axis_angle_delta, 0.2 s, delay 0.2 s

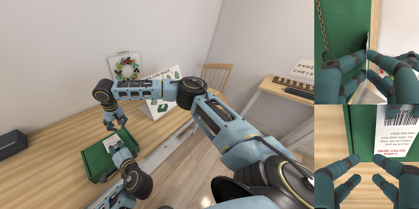R 526 -20 946, 10 2 -99, -22 98 0, 17, tips 18 -17 131, 19 17 131, -19 17 131, -19 -17 131. L 431 13 910, 90 21 -38, 37 9 93, 0, tips 19 5 130, 19 -5 130, -19 -5 131, -19 5 131. Base. Camera 129 -40 1371, 68 -36 -64, -47 -88 0

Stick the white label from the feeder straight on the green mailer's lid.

right position: 0.5 5.6 -4.3; rotation: 0.42 -0.91 0.03 0.3; gripper: 1.7; index: 0.0 0.0 0.0; middle: 0.0 0.0 0.0; ring: 0.0 0.0 0.0
left position: -0.2 0.0 -0.3; rotation: -0.22 0.98 0.00 5.7; thumb: 0.0 -1.7 -1.0; index: 0.0 2.6 -1.8; middle: 0.0 2.8 -2.0; ring: 0.0 -3.0 -2.1
base: 0.0 0.0 0.0
